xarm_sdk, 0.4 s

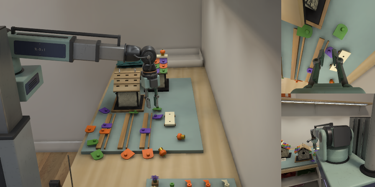R 85 -637 78, -3 -3 -100, 41 -91 2, 24. Base. Camera -1458 -717 730, 93 8 -36, 6 -100 -5
arm.set_servo_cartesian([85.5, -637.5, 77.6, 179.0, 2.5, 24.4])
arm.set_gripper_position(212)
base.move(0.0, 0.0, 0.0)

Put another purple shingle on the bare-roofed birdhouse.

arm.set_servo_cartesian([75.5, -634.5, 77.3, 177.7, 8.9, 57.0])
base.move(-0.2, 0.1, 0.0)
